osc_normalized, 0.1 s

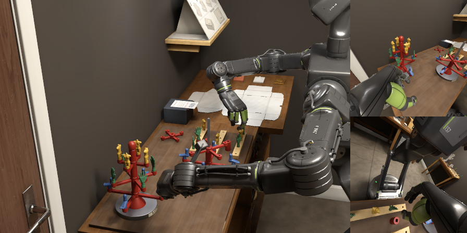R 351 -189 130, 1 0 -100, -82 58 -1, 24, tips 15 27 124, 23 66 126, 6 66 125, -10 40 66, -21 39 59. L 414 352 165, -19 -58 -79, -95 31 0, 23, tips 15 -20 125, 15 -73 125, 7 -43 74, -10 -41 66, -22 -39 60. Base. Camera 82 1457 926, 27 -87 -42, -96 -29 -3

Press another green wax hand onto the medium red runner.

[-0.010, -0.020, -0.080, 0.000, 0.000, 0.000, 0.50, 0.000, 0.000, 0.000, 0.000, 0.000, 0.000, 0.000, 0.000, 0.000, 0.000, 0.000, 0.000, 0.000, 0.000, 0.000, -0.001, -0.003, 0.001, 0.000, 0.000, 0.000, 0.52, 0.000, 0.000, 0.000, 0.000, 0.000, 0.000, 0.000, 0.000, 0.000, 0.000, 0.000, 0.000, 0.000, 0.000, 0.000, 0.000, 0.000, 0.000]
